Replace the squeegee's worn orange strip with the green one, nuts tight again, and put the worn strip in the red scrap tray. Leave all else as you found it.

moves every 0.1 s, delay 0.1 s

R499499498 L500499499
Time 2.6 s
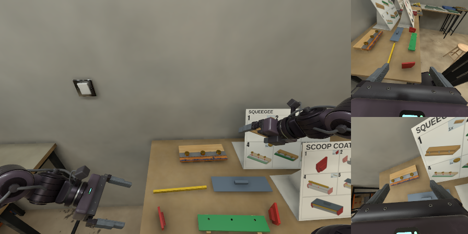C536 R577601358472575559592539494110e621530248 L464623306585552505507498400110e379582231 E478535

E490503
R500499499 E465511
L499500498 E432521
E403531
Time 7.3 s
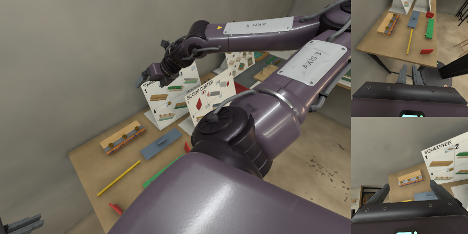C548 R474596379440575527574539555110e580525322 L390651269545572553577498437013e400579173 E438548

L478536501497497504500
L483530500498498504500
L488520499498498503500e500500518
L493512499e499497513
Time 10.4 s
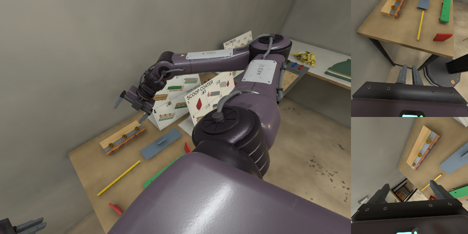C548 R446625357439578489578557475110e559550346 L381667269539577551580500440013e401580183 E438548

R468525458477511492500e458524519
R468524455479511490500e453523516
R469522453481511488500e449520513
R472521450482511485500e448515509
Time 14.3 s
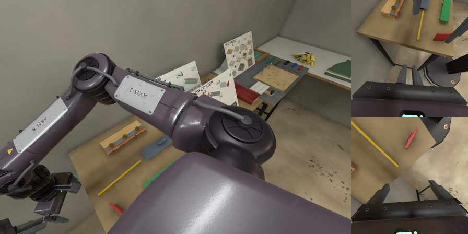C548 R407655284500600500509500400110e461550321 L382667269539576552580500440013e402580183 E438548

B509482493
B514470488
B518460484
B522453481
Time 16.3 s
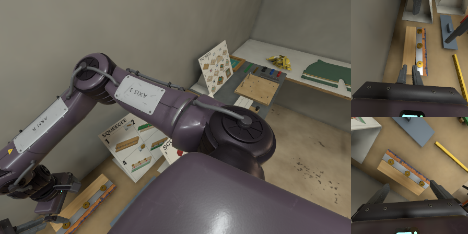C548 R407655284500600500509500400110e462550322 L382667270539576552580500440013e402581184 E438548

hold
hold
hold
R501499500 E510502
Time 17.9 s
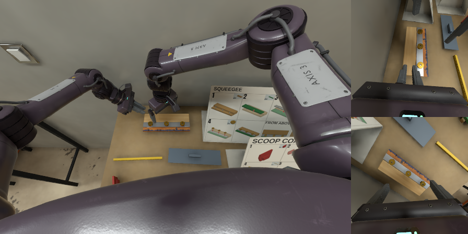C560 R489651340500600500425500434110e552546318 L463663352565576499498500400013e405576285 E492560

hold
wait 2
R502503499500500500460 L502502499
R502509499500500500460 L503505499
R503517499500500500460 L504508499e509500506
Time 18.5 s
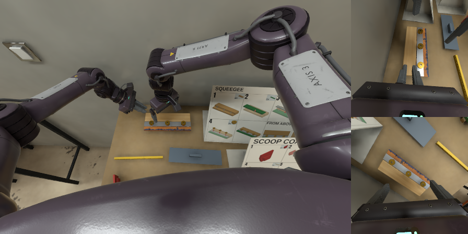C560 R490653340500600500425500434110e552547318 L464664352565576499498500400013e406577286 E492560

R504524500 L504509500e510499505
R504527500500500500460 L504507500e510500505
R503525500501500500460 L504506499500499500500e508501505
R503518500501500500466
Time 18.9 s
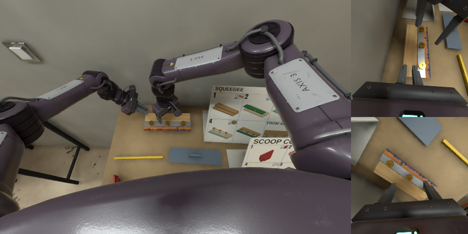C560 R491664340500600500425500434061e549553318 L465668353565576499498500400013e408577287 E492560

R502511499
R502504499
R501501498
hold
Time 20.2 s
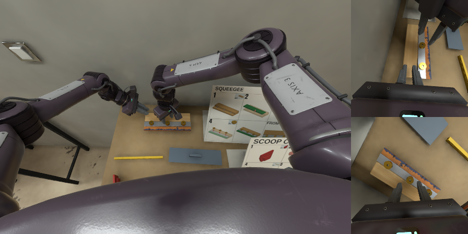C560 R491667340500600500425500434040e549556317 L465668353565576499499500400013e408577287 E492560

R500505499 L500506499
R500509499 L500510499e511500506
R500512500 L500513499e512500507
R500514499 L500514499e513502506
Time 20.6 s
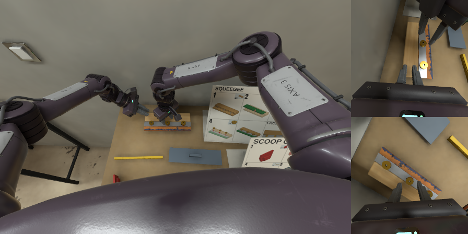C560 R491671341500600500425500434040e547558317 L465673353565576499499500400013e411577288 E492560

R501515499 L500514498e514504506
R500512499 L500511498e513504505
R501509499 L500508498e511503504
R501506499 L501504498e509503503
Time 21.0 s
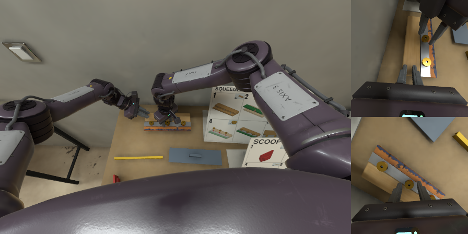C560 R491677341500600500425500434040e545562316 L465678353565576499499500400013e414578289 E492560

R501504499 L501504498500500501500
hold
hold
hold
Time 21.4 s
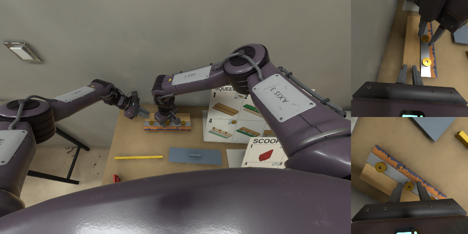C560 R491679341500600500425500434040e544563316 L465678354565576499498500400013e414578290 E492560

R501499499500500500473
hold
hold
R501500500
hold
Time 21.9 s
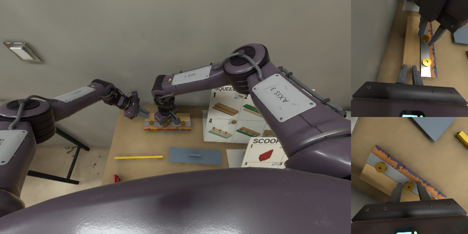C560 R491678341500600500425501434038e545563316 L465678354565576499498500400013e414578290 E492560

hold
hold
hold
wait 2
R500499499500480501500
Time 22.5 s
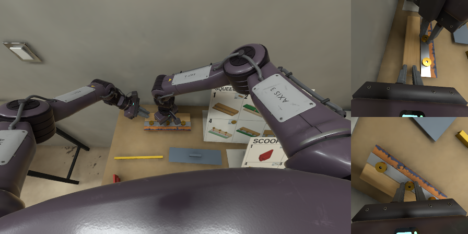C560 R491679341500600501425501434025e544563316 L464678354565576499498500400013e414578290 E492560

R500499499500459501500
R500499499499450500500e496496499
R500499499499447500500e499502499
R500499499500445500500e498503500
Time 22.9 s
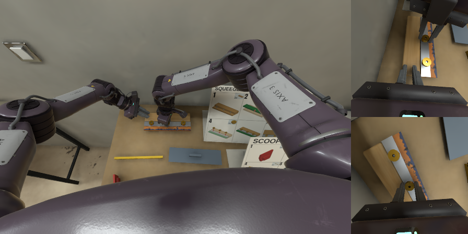C560 R491678341500600500486500401025e543561317 L464678354565576499498500400013e414578290 E492560

R500499499500445500500e496501500
R500499499500446500500e496500500
R500499498500446500500e498502500
R500499498500445500500e498503500
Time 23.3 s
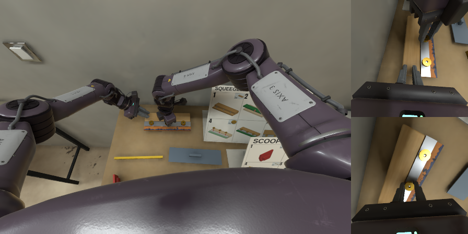C560 R491678341500600500564500423025e543561317 L464678354565576499498500400013e414578290 E492560

R500499498499445500500e498501499
R501499498499445500500e496502500
R501499498500446500500e498502500
R501499498500446499500e497502499
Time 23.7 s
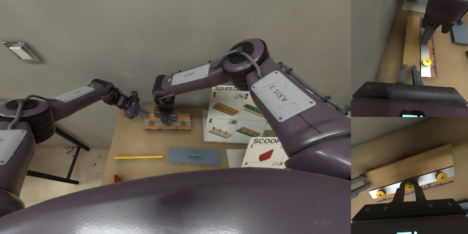C560 R491678341500600500600500496025e543561317 L465678354565576499498500400013e414578290 E492560

R501499498500445499500e497502499
R501499498499445500500e499502499
R501499498499446500500e498500499
R501499498500446499500e496501499
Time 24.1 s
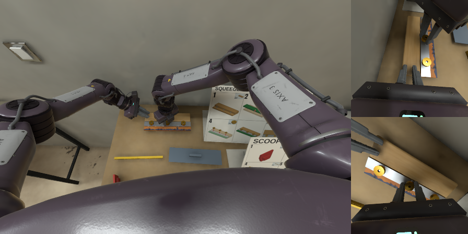C560 R490678341500600500569500572025e543561316 L465678354565576499498500400013e414578290 E492560

R501499498500446499500e498502499
R501499499500445500500e498502500
R502499499499445500500e499499499
R502499499500446500500e499501500
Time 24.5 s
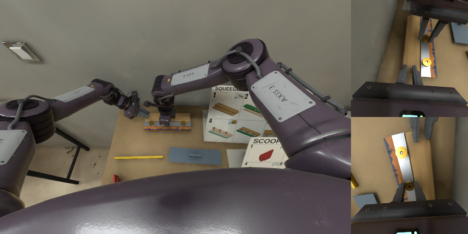C560 R490678341500600500493500600025e543560317 L465678354565576499498500400013e414578290 E492560

R502499499500448500500e500503500
R502499499500460500500
R501499499500475500510
R501499499500487499500
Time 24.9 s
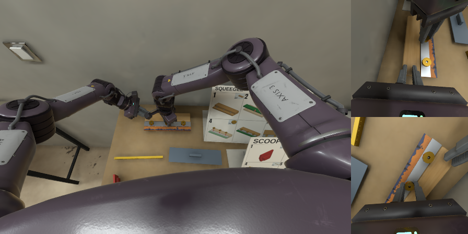C560 R491678341500600500437500578025e542560317 L465678354565576499498500400013e414578290 E492560

hold
R501499500500500500500
R502500500500504500500
R502500500500521500500
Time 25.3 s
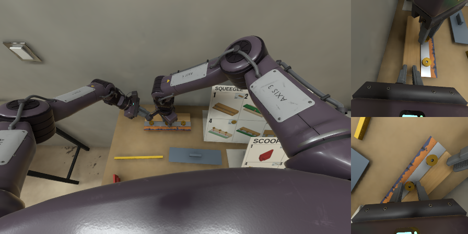C560 R491678341501600500436500577035e542559317 L465678354565576499498500400013e414578290 E492560

R501500500500539500500
R501500500500549500500
R501500499500553500500
R501500499500554500500
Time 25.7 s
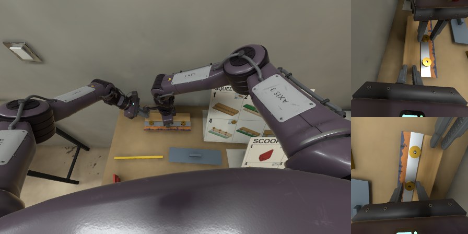C560 R490678341501600500500500600035e545565316 L465678354565576499498500400013e414578290 E492560

R501500500501554500500
R501500500501554500500
R501500499500555500500
R501500499500555500500
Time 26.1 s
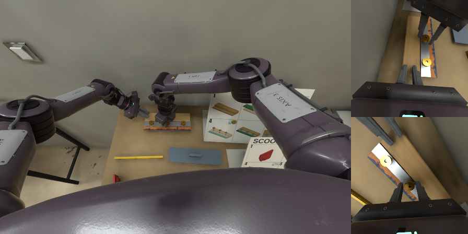C560 R491678341501600500574500567035e549573314 L465678354565576499498500400013e414578290 E492560

R501499499500554500500
R501499499500554500500
R501500500501554500500
R501501500501554500500
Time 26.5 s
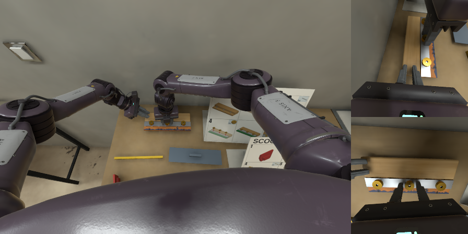C560 R491678341500600500599500490035e551579312 L465678354565576499498500400013e414578290 E492560

R501500499500554500500
R501500499500555500500
R501500499500555500500
R501500500500554500500
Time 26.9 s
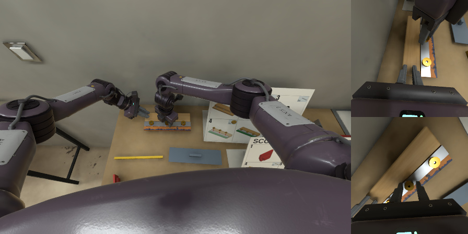C560 R491678341500600500559500419035e553585309 L465678354565576499498500400013e414578290 E492560

R501500500500554500500
R500499499500554500500
R500499499500554500500
R500500499501554500500
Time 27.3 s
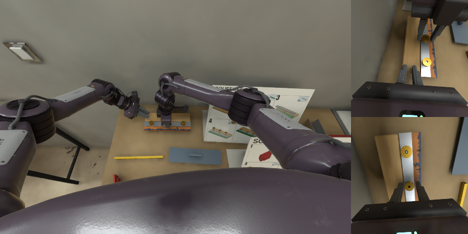C560 R490678341500600500479500402035e553590306 L465678354565576499498500400013e414578290 E492560

R501500499500552500478
R501500499500540500500
R501500500500526500500
R500500500500512500500
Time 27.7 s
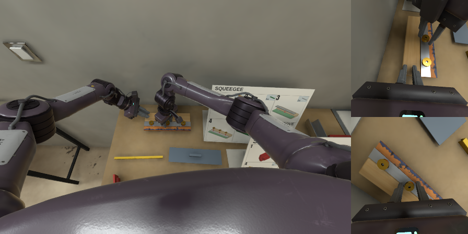C560 R491679341500600500427500432025e553594303 L465678354565576499498500400013e414578290 E492560

hold
hold
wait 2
R500499500500480500500
R500499500500459500500
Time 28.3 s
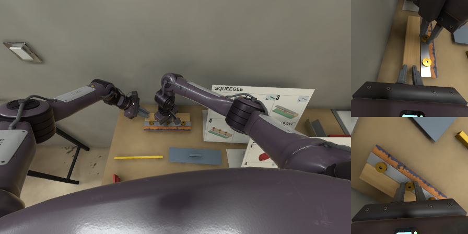C560 R491679341500600500428500431025e552593304 L464678354565576499498500400013e414578291 E492560

R500499499500450500500
R500499499500447500500e500486509
R500499499500446500500
R500499499500446500500
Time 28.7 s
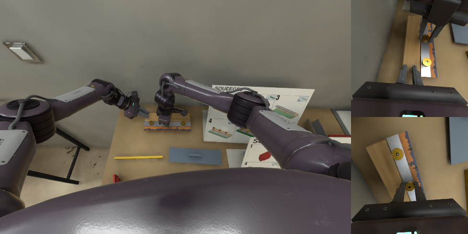C560 R491679341500600500497500400025e553588307 L464678354565576499498500400013e414578290 E492560

R500499499499445500500
R500499498499445500500
R500499498500445500500
R500499498500445500500
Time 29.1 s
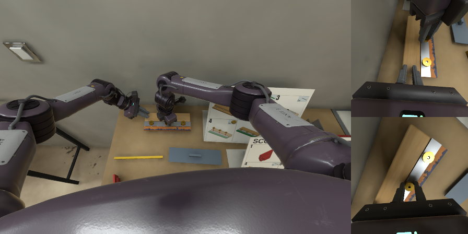C560 R491679341500600500572500431025e552583310 L464678354565576499498500400013e414578290 E492560

R500499498499446500500
R501499498499446500500
R501499498500445500500
R501499498500445500500
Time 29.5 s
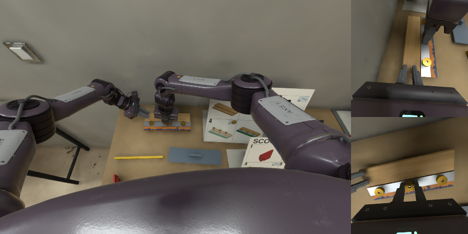C560 R490679341500600500600500507025e551578313 L465678354565576499498500400013e414578290 E492560

R501499498500446500500e491484506
R501499498500446500500
R501499498500445499500
R502499498500445499500
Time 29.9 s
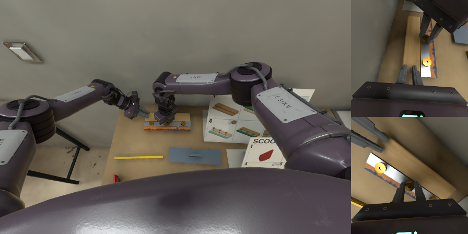C560 R490679341500600500562500579025e548571315 L465678354565576499498500400013e414578290 E492560

R502499499500446500500
R502499499500446500500
R502499499500445499500
R502499499500448499500
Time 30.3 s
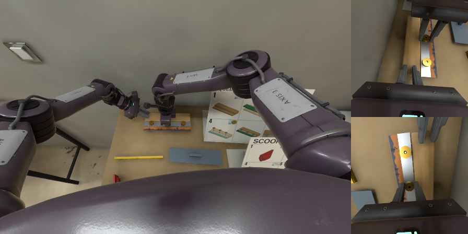C560 R490679341500600500483500598025e545564316 L465678354565576499498500400013e414578290 E492560

R502499499500460500500
R502499500500474500510
R502499500500488500509
R502499500500500500500
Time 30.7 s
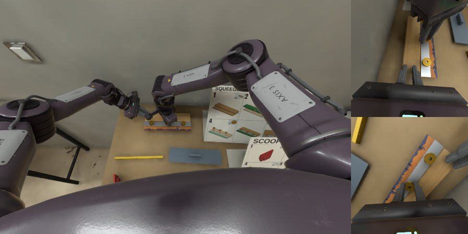C560 R491679341500600500435500576025e543560317 L465678354565576499498500400013e415578290 E492560

R502499500500520500500
R501499500500540500500
R501500499500550500500
R501500499500553500500
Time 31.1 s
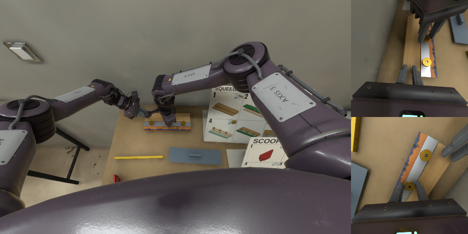C560 R491678341500600500470500595034e546565316 L465678354565576499498500400013e414578290 E492560

R501500500500554500500
R501500500500554500500
R501500499500554500500
R501500499500554500500
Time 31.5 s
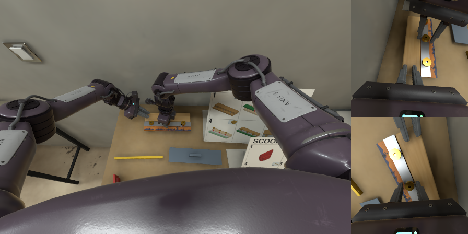C560 R491678341500600500550500587034e549572315 L465678354565576499498500400013e414578290 E492560

R501500500500555500500
R501500500500555500500
R501500499500554500500
R500499499500554500500
